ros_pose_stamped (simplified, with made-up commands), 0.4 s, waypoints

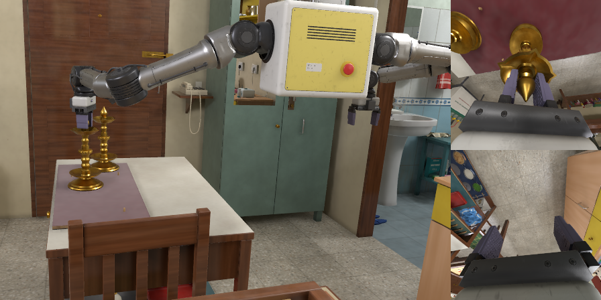R 261 -365 288, 0 0 -100, 0 -100 0, 94. L 346 714 247, 0 0 -100, -95 31 0, 30. Base. Camera -1295 629 560, 94 -26 -23, -25 -97 6
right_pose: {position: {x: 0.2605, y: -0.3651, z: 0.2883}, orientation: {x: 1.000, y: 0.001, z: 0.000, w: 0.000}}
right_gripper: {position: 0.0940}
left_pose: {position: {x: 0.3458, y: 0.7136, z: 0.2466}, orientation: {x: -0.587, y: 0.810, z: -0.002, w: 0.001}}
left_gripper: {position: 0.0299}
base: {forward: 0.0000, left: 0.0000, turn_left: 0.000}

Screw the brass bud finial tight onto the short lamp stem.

right_pose: {position: {x: 0.2602, y: -0.3653, z: 0.2884}, orientation: {x: 1.000, y: 0.001, z: 0.000, w: 0.000}}
left_pose: {position: {x: 0.3451, y: 0.7137, z: 0.2455}, orientation: {x: -0.157, y: 0.988, z: 0.001, w: 0.003}}
left_gripper: {position: 0.0201}
base: {forward: -0.0001, left: 0.0000, turn_left: 0.000}
